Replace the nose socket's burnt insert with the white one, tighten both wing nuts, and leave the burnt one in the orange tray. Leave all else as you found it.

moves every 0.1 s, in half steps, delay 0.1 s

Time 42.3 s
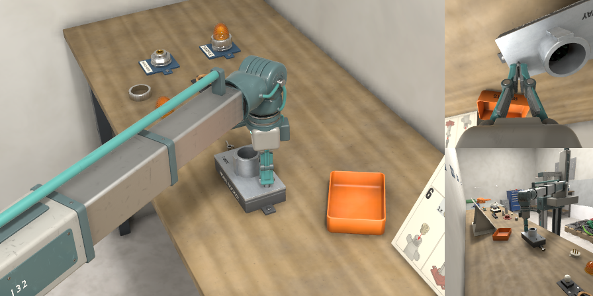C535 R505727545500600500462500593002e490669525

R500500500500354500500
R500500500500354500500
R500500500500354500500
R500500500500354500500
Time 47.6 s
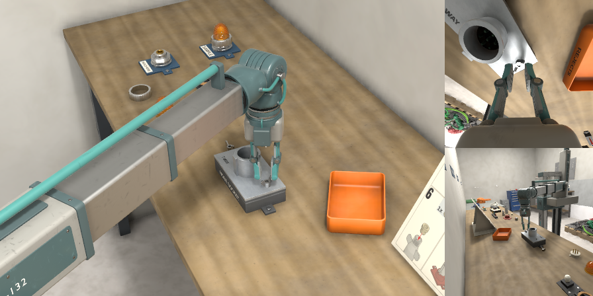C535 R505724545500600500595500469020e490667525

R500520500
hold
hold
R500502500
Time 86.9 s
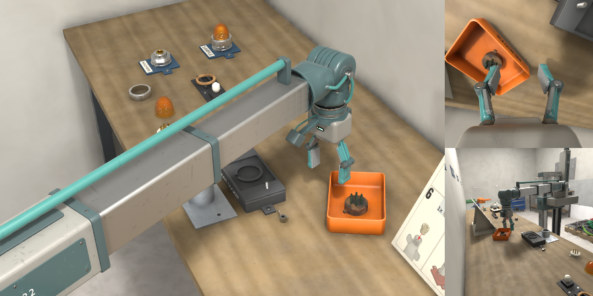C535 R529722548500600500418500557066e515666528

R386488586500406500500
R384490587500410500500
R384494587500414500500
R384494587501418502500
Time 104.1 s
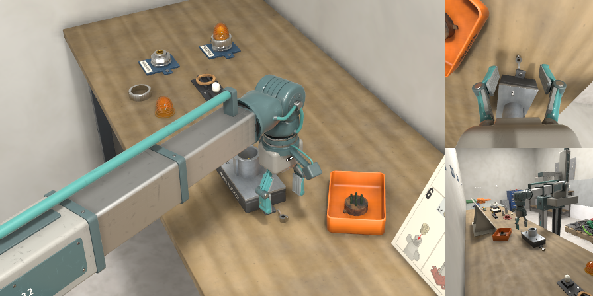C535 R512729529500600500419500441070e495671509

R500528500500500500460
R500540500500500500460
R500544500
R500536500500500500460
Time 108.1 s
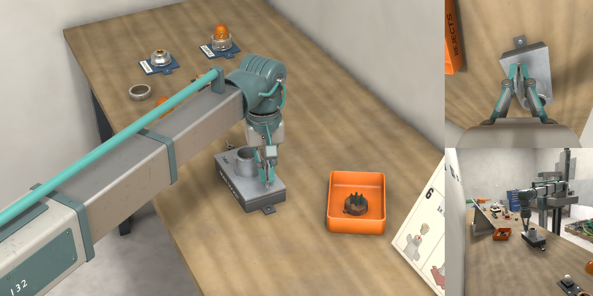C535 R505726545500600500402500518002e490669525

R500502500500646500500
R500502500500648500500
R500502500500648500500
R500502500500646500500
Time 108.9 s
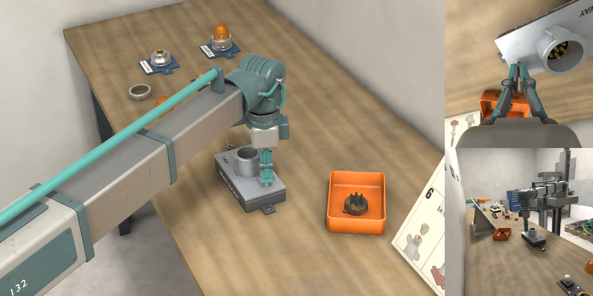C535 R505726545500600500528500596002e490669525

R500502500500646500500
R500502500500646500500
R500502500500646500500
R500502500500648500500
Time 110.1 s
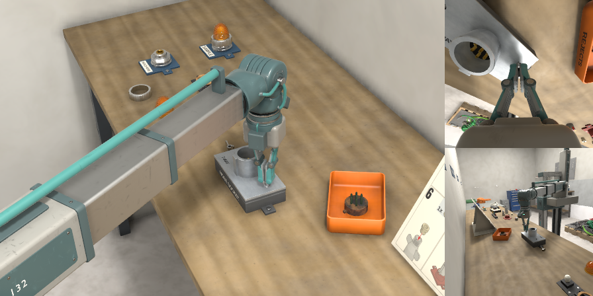C535 R505726545500600500591500460002e490669525

R500500500500498500514
hold
hold
R500498500500490500500
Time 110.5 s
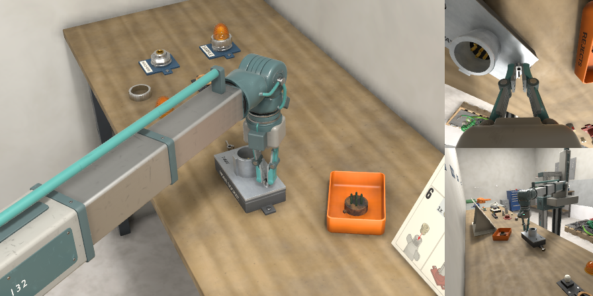C535 R505726545500600500592500461020e490669525

R500488500500448500500
R500478500500402500500
R500478500500366500500
R500486500500350500500
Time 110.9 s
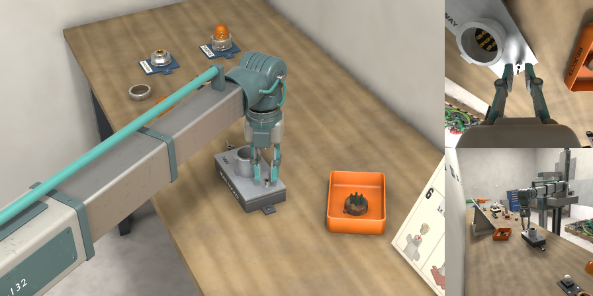C535 R505724545500600500600500503020e490667525

R500494500500346500500
R500498500500344500500
R500500500500344500500
R500500500500342500500
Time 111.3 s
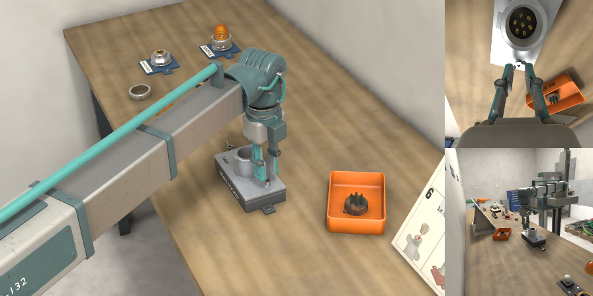C535 R505723545500600500561500579020e490666525

R500500500500342500500
R500500500500342500500
R500500500500344500500
R500500500500344500500
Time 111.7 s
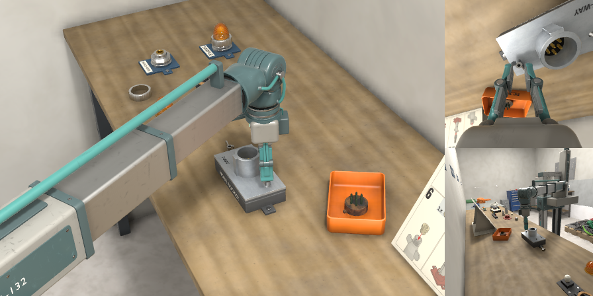C535 R505723545500600500476500597020e490666525

R500500500500342500500
R500500500500342500500
R500500500500342500500
R500500500500344500500
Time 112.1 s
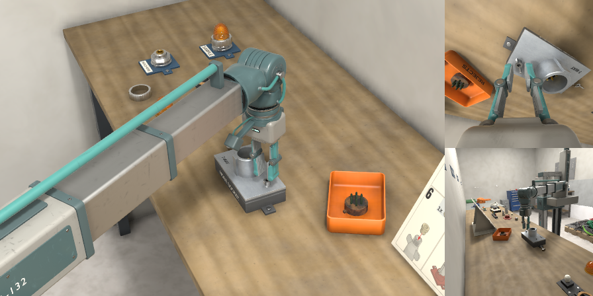C535 R505723545500600500409500541020e490666525

R500500500500344500500
R500500500500344500500
R500500500500342500500
R500500500500342500500
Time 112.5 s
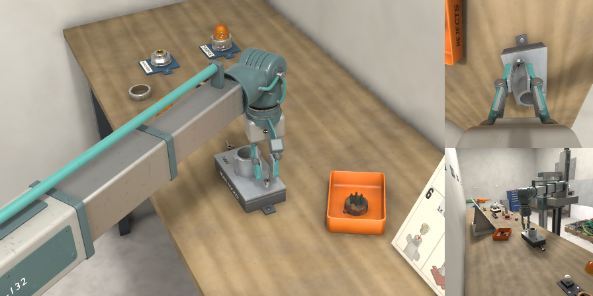C535 R505723545500600500411500455020e490666525

R500500500500342500500
R500500500500342500500
R500500500500344500500
R500500500500344500500
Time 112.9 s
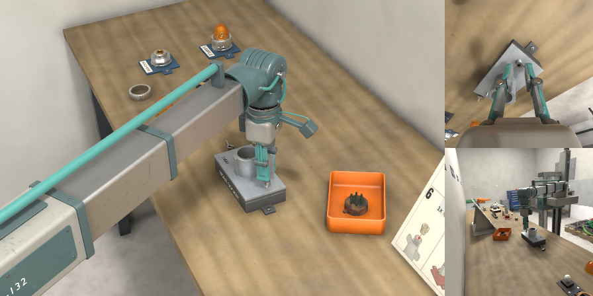C535 R505723545500600500491500400020e490666525

R500500500500344500500
R500502500500350500500
R500512500500392500500
R500522500502440499500
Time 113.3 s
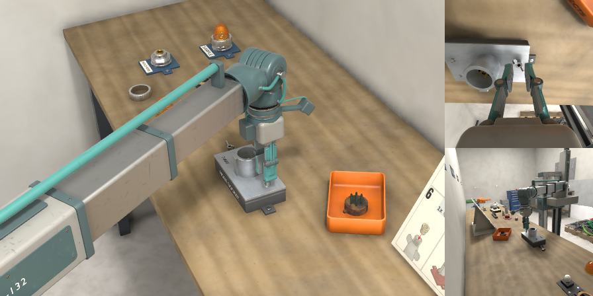C535 R505724545500600500558500419020e490666525

R500520500
hold
hold
hold
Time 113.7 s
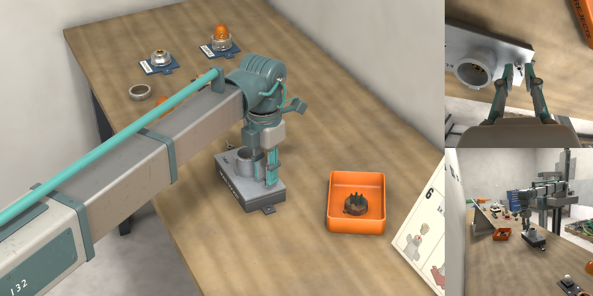C535 R505726545500600500566500425020e490668525

hold
R500502500500502500480
hold
R500500500500504500500
R500500500500512500500
R500500500500554500500
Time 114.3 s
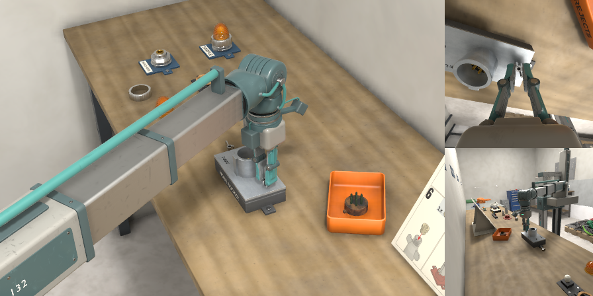C535 R505726545500600500564500423003e490669525

R500500500500600500500
R500500500500634500500
R500500500500648500500
R500500500500654500500
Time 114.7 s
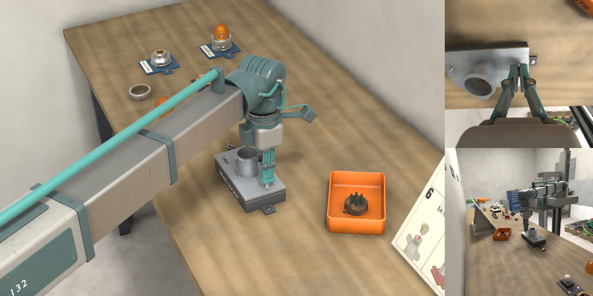C535 R505726545500600500516500401002e490669525

R500500500500656500500
R500500500500658500500
R500500500500658500500
R500500500501658502500
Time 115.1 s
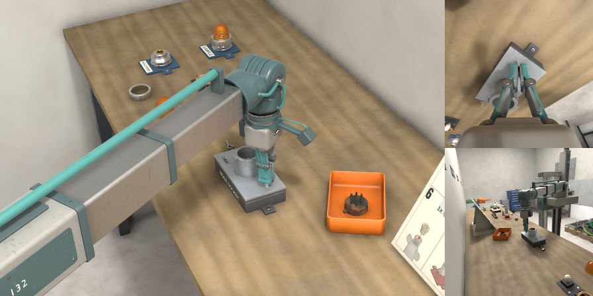C535 R505726545500600500433500426002e490669525

R500500500501656502500
R500500500501656502500
R500500500500656500500
R500500500500658500500
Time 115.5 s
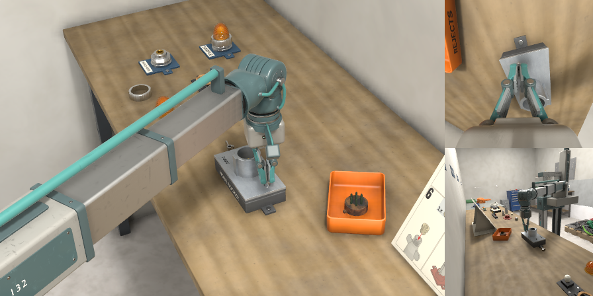C535 R505726545500600500401500517002e490669525

R500500500500658500500
R500500500500658500500
R500500500500656500500
R500500500500656500500
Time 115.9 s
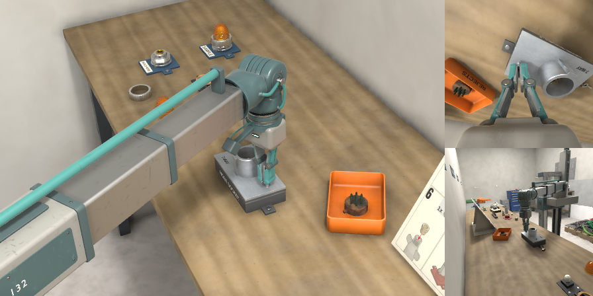C535 R505727545500600500452500587002e490669525

R500500500500656500500
R500500500500658500500
R500500500500658500500
R500500500500658500500
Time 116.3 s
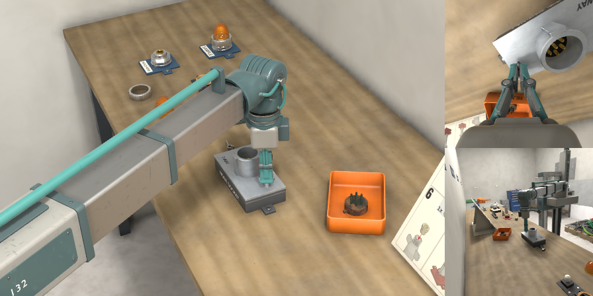C535 R505727545500600500527500596002e490669525

R500500500500656500500
R500500500500656500500
R500500500500656500500
R500500500500658500500
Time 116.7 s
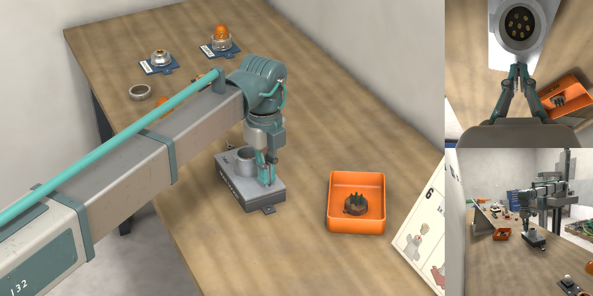C535 R505727545500600500596500529002e490669525

R500500500500650500500
R500500500500608500500
R500500500500560500500
hold
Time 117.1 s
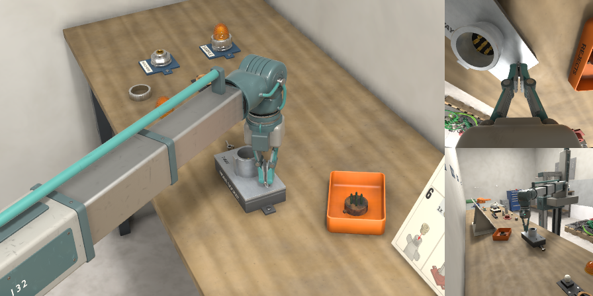C535 R505727545500600500594500465002e490669525

hold
hold
hold
R500500500500500500514
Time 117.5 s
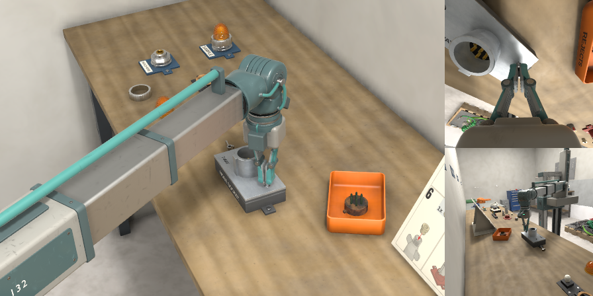C535 R505727545500600500592500460002e490669525

hold
R500500500500498500500
R500498500500488500500
R500488500500448500500
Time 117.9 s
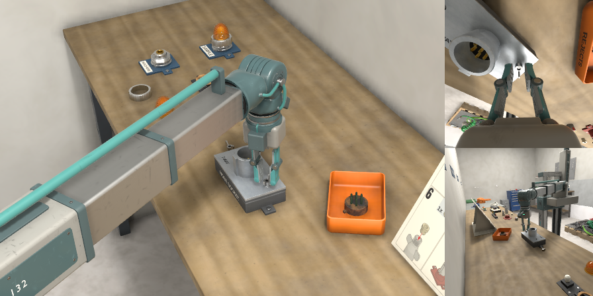C535 R505726545500600500593500464020e490669525

R500478500500402500500
R500478500500366500500
R500486500500350500500
R500496500500344500500
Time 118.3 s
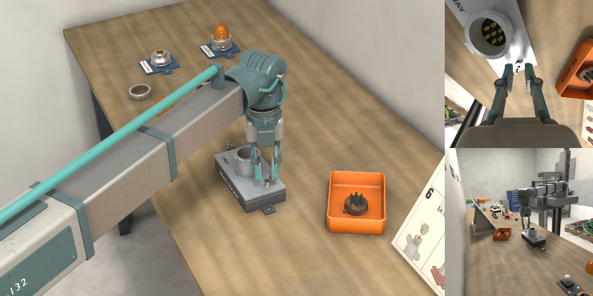C535 R505723545500600500594500535020e490666525

R500500500500344500500
R500500500500344500500
R500500500500344500500
R500500500500342500500
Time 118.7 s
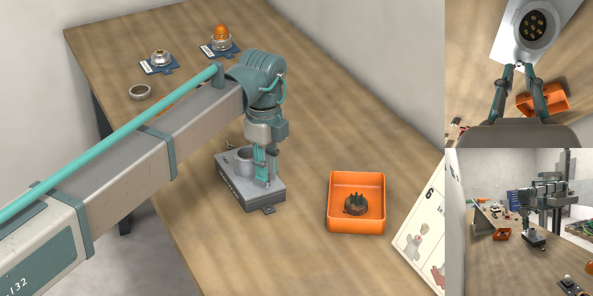C535 R505724545500600500531500595020e490666525

R500500500500342500500
R500500500500342500500
R500500500500344500500
R500500500500344500500
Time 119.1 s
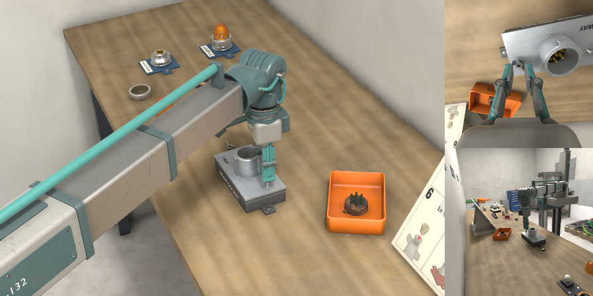C535 R505724545500600500455500589020e490666525

R500500500500342500500
R500500500500342500500
R500500500500342500500
R500500500500344500500
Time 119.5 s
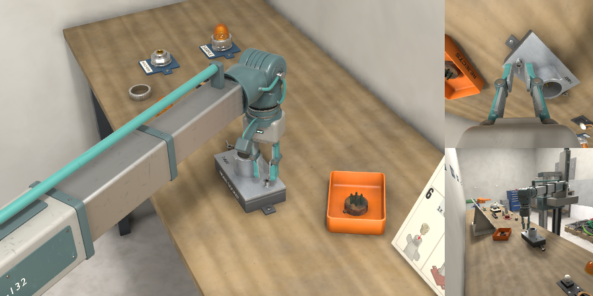C535 R505724545500600500400500509020e490666525

R500500500500344500500
R500500500500344500500
R500500500500342500500
R500500500500342500500
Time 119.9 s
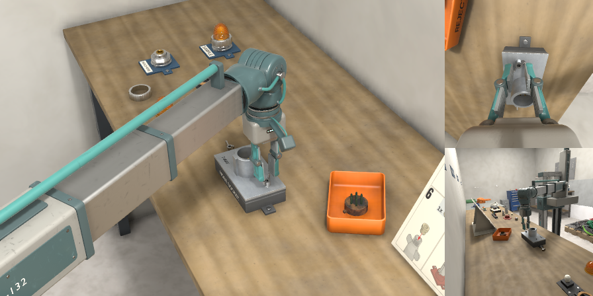C535 R505724545500600500423500436020e490666525

R500500500500342500500
R500500500500342500500
R500500500500344500500
R500500500500344500500
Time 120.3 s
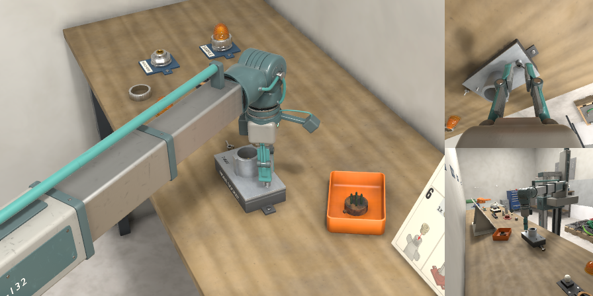C535 R505724545500600500513500401020e490666525

R500502500500352500500
R500512500500392500500
R500522500500440500500
R500520500
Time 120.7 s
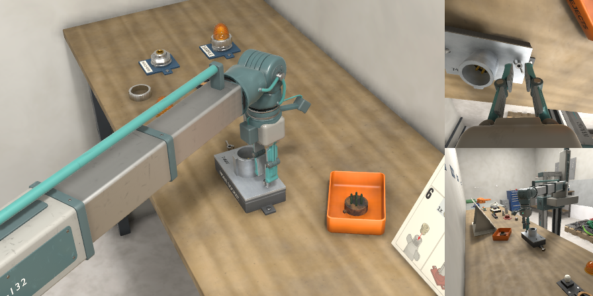C535 R505725545500600500564500423020e490668525

hold
hold
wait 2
R500500500500502500480
hold
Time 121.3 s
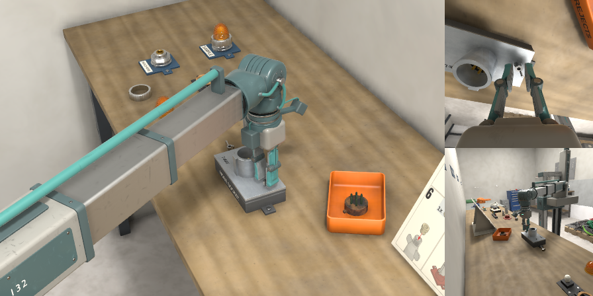C535 R505727545500600500566500425020e490669525

R500500500500504500500
R500500500500512500500
R499500498500554500500
R500500500500600500500
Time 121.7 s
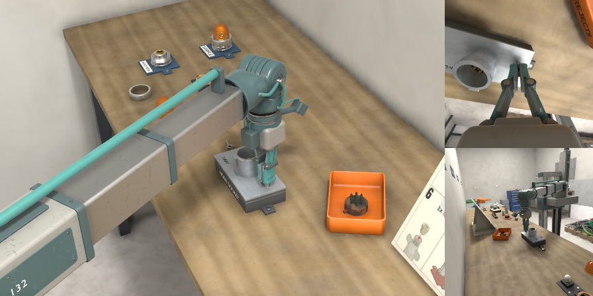C535 R505727545500600500562500422003e490669525

R500500500500634500500
R500500500500648500500
R500500500500654500500
R500500500500656500500
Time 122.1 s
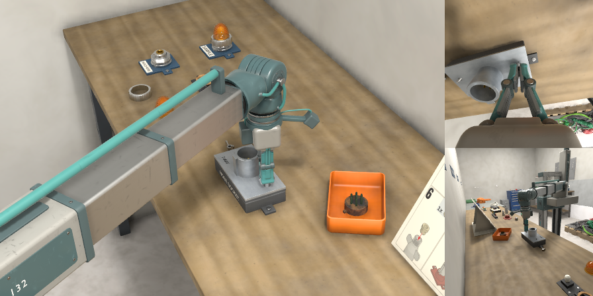C535 R505727545500600500494500400002e490669525

R500500500500658500500
R500500500500658500500
R500500500500658500500
R500500500500656500500
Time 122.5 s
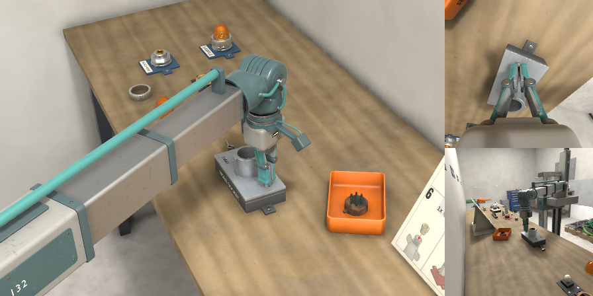C535 R505727545500600500412500452002e490669525

R500500500500656500500
R500500500500656500500
R500500500500658500500
R500500500500658500500
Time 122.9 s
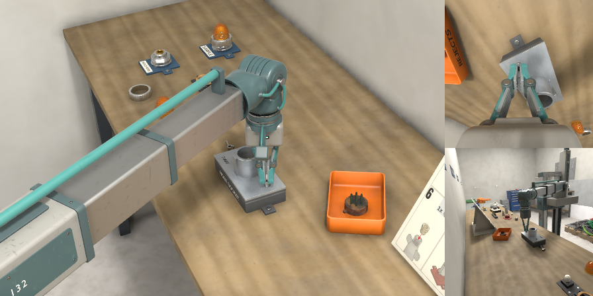C535 R505727545500600500408500538002e490669525

R500500500500658500500
R500500500500656500500
R500500500500656500500
R500500500500656500500
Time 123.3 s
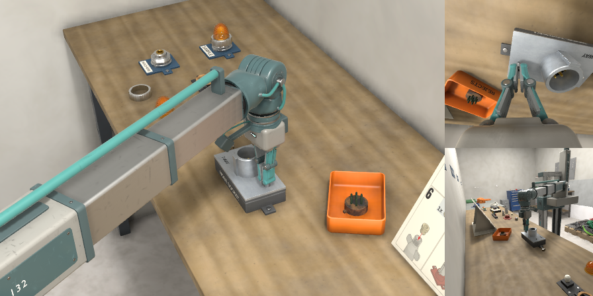C535 R505727545500600500472500596002e490669525

R500500500500658500500
R500500500500658500500
R500500500500658500500
R500500500500656500500
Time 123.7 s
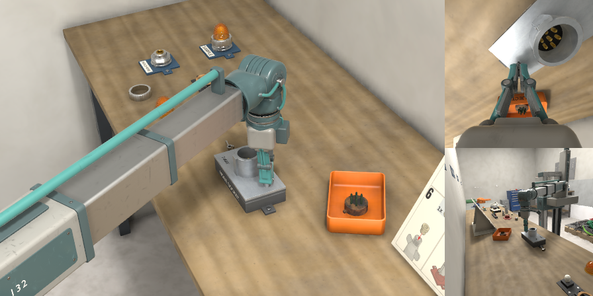C535 R505727545500600500558500582002e490669525

R500500500500656500500
R500500500500656500500
R500500500500658500500
R500502500500650500500
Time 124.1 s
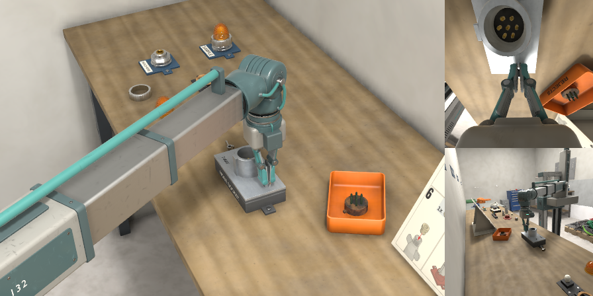C535 R505727545500600500598500518002e490669525

R500500500500608500500
R500500500500560500500
hold
hold
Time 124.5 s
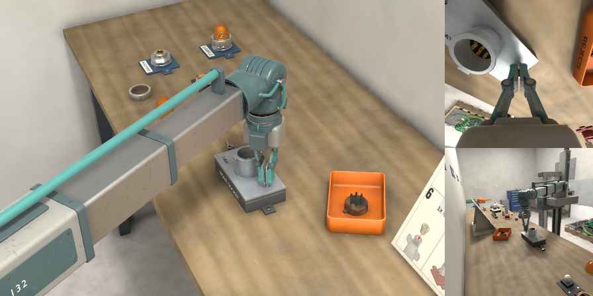C535 R505727545500600500592500461002e490669525

hold
hold
R500500500500500500514
R500500500500498500500
hold
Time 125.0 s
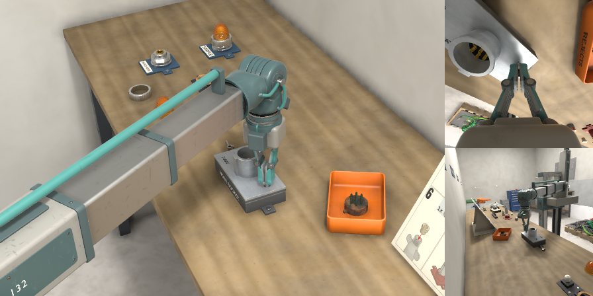C535 R505727545500600500591500460005e490669525

R500498500500490500500
R500488500500448500500
R499478498500402500500
R499480498500366500500
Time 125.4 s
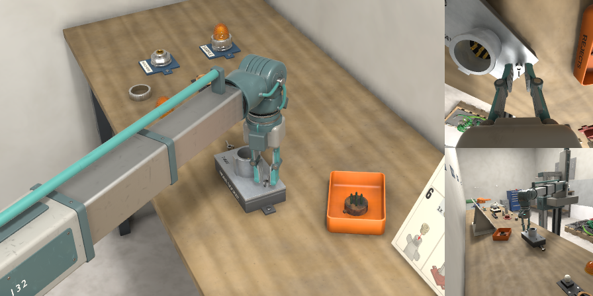C535 R505725545500600500599500483020e490668525

R500488500500350500500
R500496500500344500500
R500498500500344500500
R500498500500344500500
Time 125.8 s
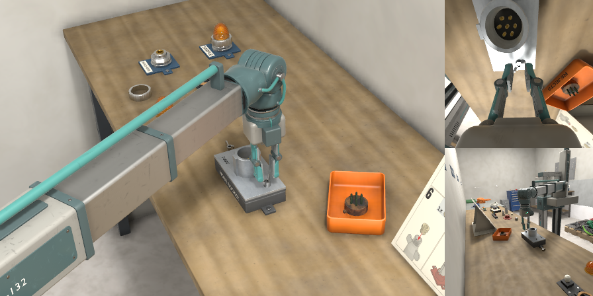C535 R505724545500600500577500564020e490666525

R500498500500344500500
R500500500500342500500
R500500500500342500500
R500500500500342500500
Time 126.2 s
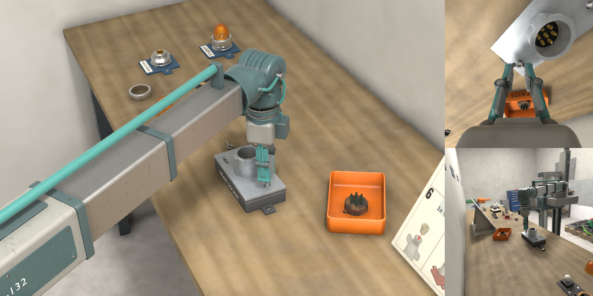C535 R505724545500600500498500600020e490666525

R500500500500342500500
R500500500500344500500
R500500500500344500500
R500500500500344500500
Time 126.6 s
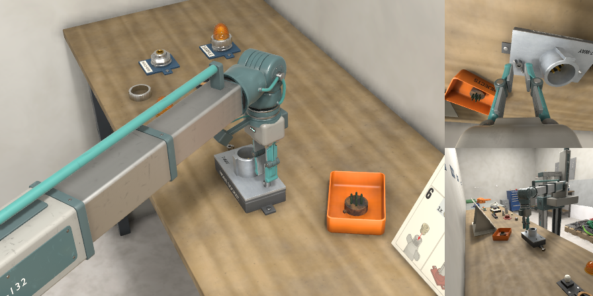C535 R505724545500600500421500561020e490666525

R500500500500342500500
R500500500500342500500
R500500500500342500500
R500500500500342500500
